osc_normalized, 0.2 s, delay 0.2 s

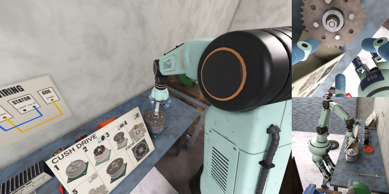R 422 -106 1085, 1 0 -100, -96 -29 -1, 69, tips 0 -43 147, 37 21 147, -37 22 147. Base. Camera 48 171 1534, 69 -36 -62, -46 -89 0

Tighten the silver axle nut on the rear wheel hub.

[0.000, 0.000, 0.000, 0.000, 0.000, 0.000, 0.01, 0.000, 0.000, 0.000, 0.000, 0.000, 0.000, 0.000, 0.000, 0.000, 0.000, 0.000, 0.000]
